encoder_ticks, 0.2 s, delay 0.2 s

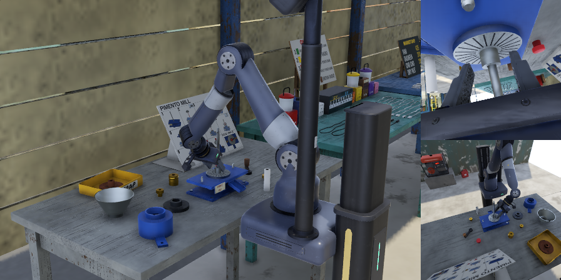R joints -8 43 100 -57 57 -46, 476 -100 98, 7 -70 -71, 100 9 0, 50. Torso joints 520. Base. Camera -799 1441 817, 62 -73 -29, -77 -64 -1
1957,2536,3187,1396,2693,1527,50,520,0,0,2048

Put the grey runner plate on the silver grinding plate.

1847,2516,3152,1483,2781,1525,62,519,0,0,2048
